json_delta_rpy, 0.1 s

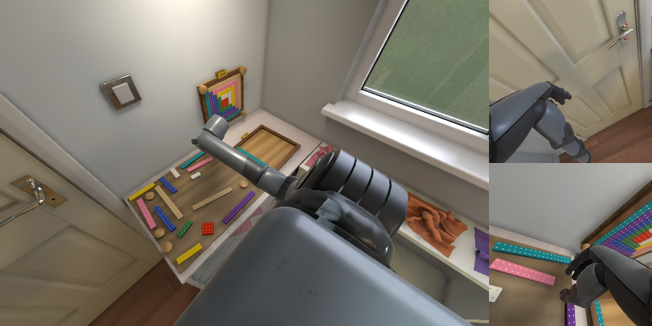R 579 -416 73, -8 3 -100, 86 -51 -8, 29, tips 17 24 124, 26 70 125, 6 69 124, -13 41 67. L 495 472 290, 0 0 -100, -100 0 0, 96, tips 17 13 122, 29 -106 123, 6 -107 125, -18 -107 121. Base. Head -50 51. Camera 99 -58 694, 40 -49 -78, -77 -64 0

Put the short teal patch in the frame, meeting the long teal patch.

{"right": {"position": {"x": 9.6, "y": 7.8, "z": -0.7}, "rotation": {"roll": -0.1, "pitch": -0.5, "yaw": 3.8}}}
